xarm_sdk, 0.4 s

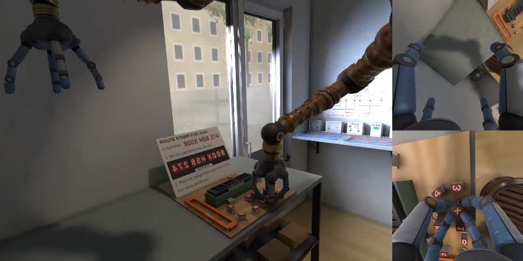R 492 -295 35, 13 -9 -99, -62 77 -15, 27, tips 0 -24 179, 27 0 179, 0 22 178, -25 1 179. L 763 340 534, 0 0 -100, 0 -100 0, 195, tips 0 110 179, 110 0 179, 0 -110 179, -110 0 179. Base. Camera 43 412 483, 78 -60 -18, -62 -78 -8
right.set_servo_cartesian([492.4, -294.7, 35.2, -171.2, 2.2, -140.9])
right.set_gripper_position(117)
right.move_thumb(0.0, -24.1, 179.5)
right.move_index(27.3, -0.1, 179.1)
right.move_middle(0.4, 22.4, 178.5)
right.move_ring(-25.2, 1.2, 179.0)
left.set_servo_cartesian([762.8, 339.9, 534.4, -179.9, 0.1, 0.0])
left.set_gripper_position(850)
left.move_thumb(0.0, 109.7, 178.9)
left.move_index(109.8, 0.0, 178.8)
left.move_middle(0.0, -109.8, 178.8)
left.move_ring(-109.8, 0.0, 178.8)
base.move(0.0, 0.0, 0.0)

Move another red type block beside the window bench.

right.set_servo_cartesian([493.2, -294.5, 41.3, -171.2, 2.2, -140.9])
right.set_gripper_position(174)
right.move_thumb(0.0, -29.3, 179.6)
right.move_index(29.4, -0.1, 179.1)
right.move_middle(0.4, 30.2, 179.0)
right.move_ring(-30.3, 0.3, 179.1)
left.set_servo_cartesian([762.9, 340.0, 534.3, -180.0, 0.2, 0.0])
base.move(-0.1, -0.1, 0.0)
